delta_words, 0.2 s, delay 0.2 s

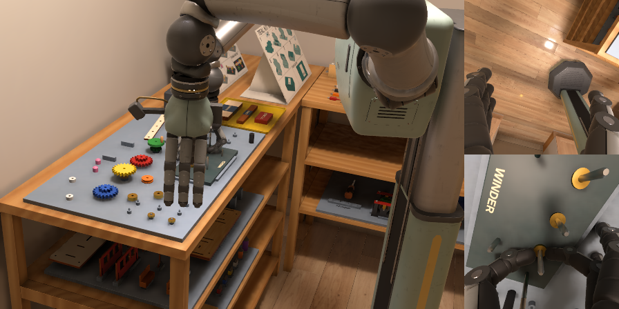R -38 780 1630, -3 100 -1, -98 -4 -18, 10, tips 0 -17 129, 23 78 145, 0 12 131, -23 78 145. L -47 479 911, 0 100 0, 1 0 100, 126, tips 0 76 145, 23 -74 147, 0 -74 147, -23 -74 147. Base. Camera 806, 3 43 90, 100 -6 0

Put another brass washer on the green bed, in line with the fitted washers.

R right 0 tipaway 0 open 2t500498500i500500500m500502500r500500500 L right 0 B500500500
